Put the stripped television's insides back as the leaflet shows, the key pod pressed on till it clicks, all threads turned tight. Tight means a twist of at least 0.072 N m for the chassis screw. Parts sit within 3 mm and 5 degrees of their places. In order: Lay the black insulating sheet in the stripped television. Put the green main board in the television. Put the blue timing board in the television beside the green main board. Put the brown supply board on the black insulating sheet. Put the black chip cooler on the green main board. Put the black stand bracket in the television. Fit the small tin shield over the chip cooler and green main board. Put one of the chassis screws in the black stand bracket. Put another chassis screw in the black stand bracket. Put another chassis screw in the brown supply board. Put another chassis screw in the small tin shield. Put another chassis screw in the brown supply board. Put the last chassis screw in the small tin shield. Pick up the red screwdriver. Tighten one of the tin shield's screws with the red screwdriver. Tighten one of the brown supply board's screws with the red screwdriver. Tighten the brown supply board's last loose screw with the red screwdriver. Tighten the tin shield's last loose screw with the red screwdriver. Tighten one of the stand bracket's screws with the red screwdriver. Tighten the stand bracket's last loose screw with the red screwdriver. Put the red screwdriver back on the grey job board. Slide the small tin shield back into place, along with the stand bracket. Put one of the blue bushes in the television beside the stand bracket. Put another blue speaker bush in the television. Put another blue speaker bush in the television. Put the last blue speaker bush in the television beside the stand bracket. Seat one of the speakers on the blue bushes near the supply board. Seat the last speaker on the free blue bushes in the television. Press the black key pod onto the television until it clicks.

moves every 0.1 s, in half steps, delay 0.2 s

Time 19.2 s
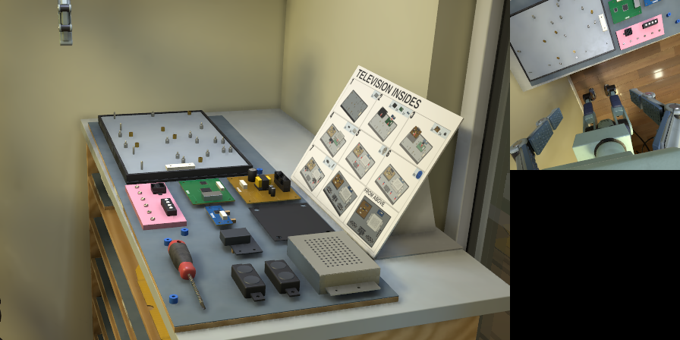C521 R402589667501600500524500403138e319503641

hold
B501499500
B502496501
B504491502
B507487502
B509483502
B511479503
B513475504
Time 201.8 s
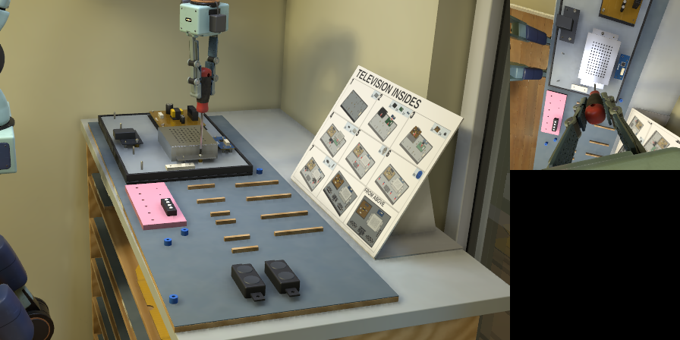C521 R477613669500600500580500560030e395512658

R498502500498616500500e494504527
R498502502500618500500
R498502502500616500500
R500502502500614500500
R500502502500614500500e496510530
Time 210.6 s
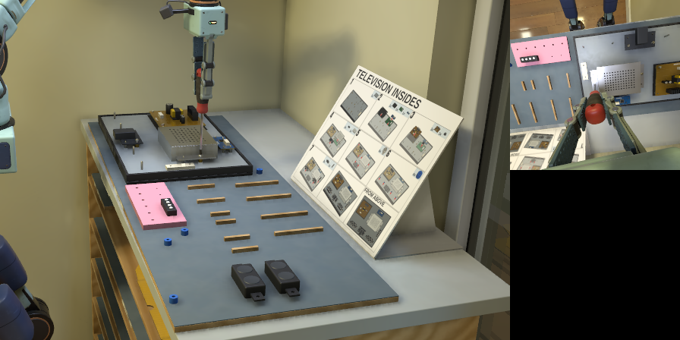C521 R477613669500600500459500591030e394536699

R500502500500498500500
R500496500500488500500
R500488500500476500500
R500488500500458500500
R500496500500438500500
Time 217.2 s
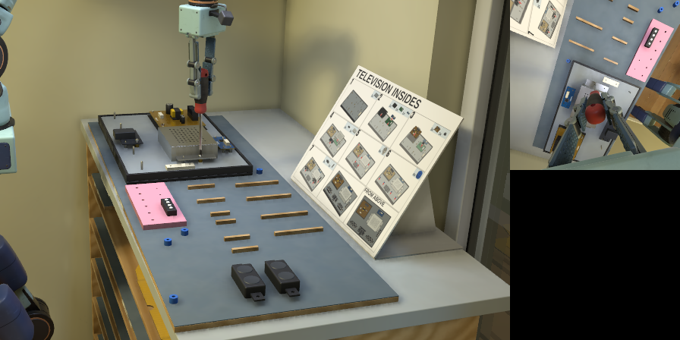C521 R476613669500600500434500425030e392519678

R500502500500538500500
R500502500
hold
hold
R502502500498528500500
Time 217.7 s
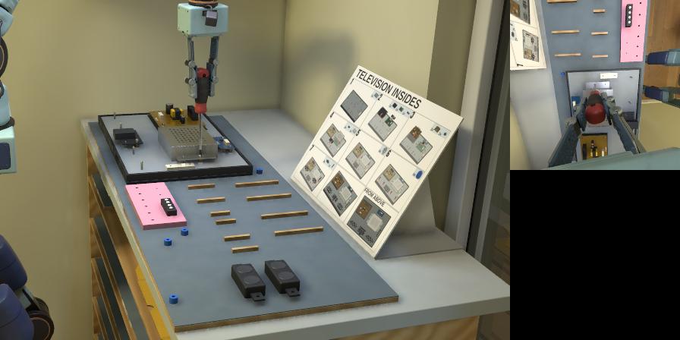C521 R476613669500600500415500448030e392521682

R502502500498556500500
R500502500498564500500
R500502500498566500500e500520530
R500502500500566500500
R500502500498562500500
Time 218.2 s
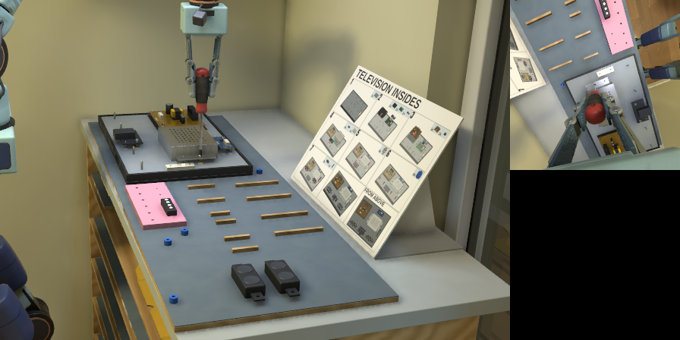C521 R476613669500600500400500490030e392525687

R500502500498538500500
hold
hold
R500502500500528500500
R500502500498556500500e504524526
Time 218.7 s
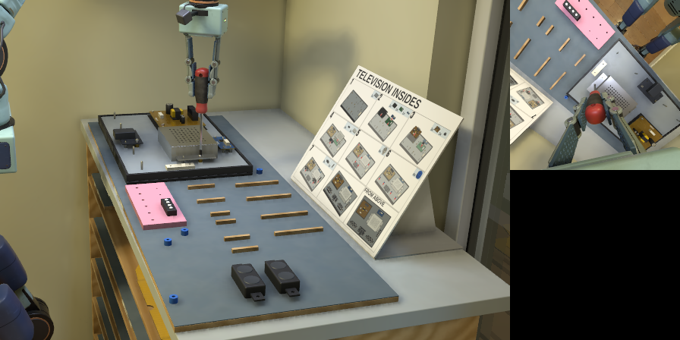C521 R476613669500600500402500520030e393527690

R502502500498564500500
R502502500498564500500
R500502498500566500500
R500502498500562500500e506526524
R500502500498538500500
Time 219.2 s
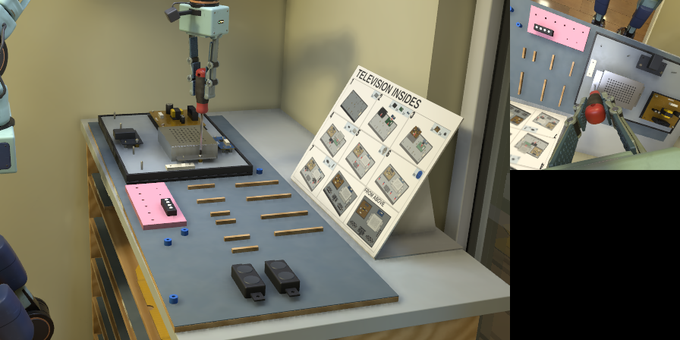C521 R477613669500600501429500570030e394532696

hold
hold
hold
R500502498500528500500
R500502498500556502500
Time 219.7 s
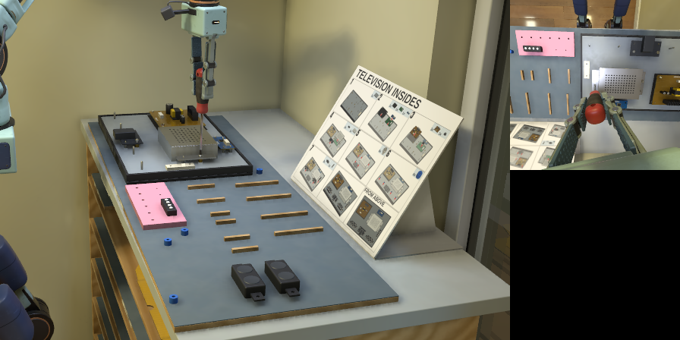C521 R477613669500600500442500581030e394535698

R500502500498564502500
R500502500498564502500
R500502500498566500500
R500502500500560500500e507528520
R500502500500538500500
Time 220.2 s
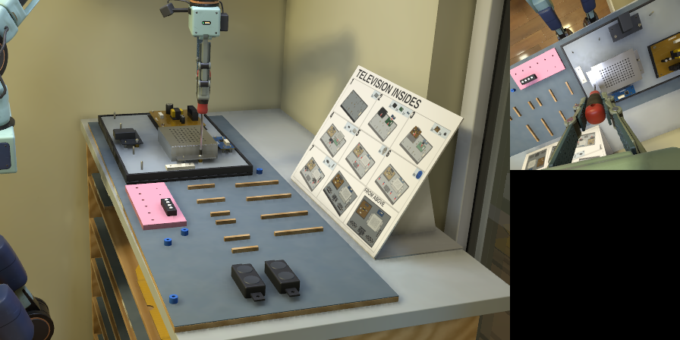C521 R477613669500600500496500600030e395540702

hold
hold
hold
R500494500500488500500
R500488500500474500500
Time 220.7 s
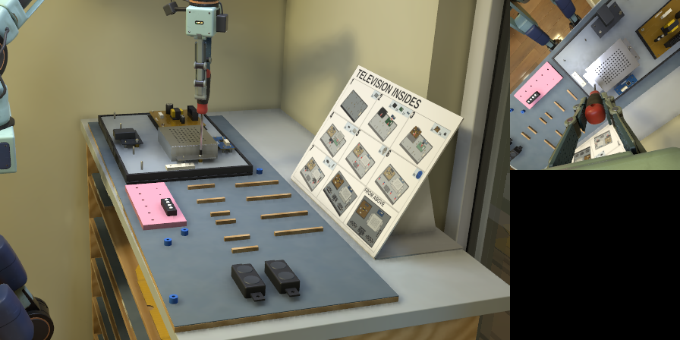C521 R477613669500600500513500599030e396543704

R500488500500456500500
R500494500500438500500
R500498502500418500500
R500500502500402500500e492468474
R500500500500396500500
